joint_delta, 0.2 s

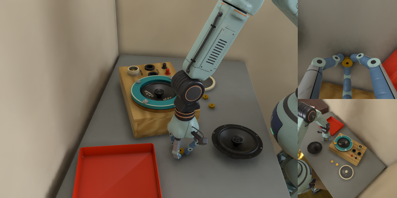R joints -32 41 108 -5 27 17, 403 253 15, 0 0 -100, 95 32 0, 20, tips 0 -18 147, 15 8 147, -16 9 147. Torso joints 318. Base. Camera 318 918 688, 23 -78 -58, -96 -28 1

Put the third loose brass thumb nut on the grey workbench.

R500495502500503532508t500495500i505503500m496502500 B500500500
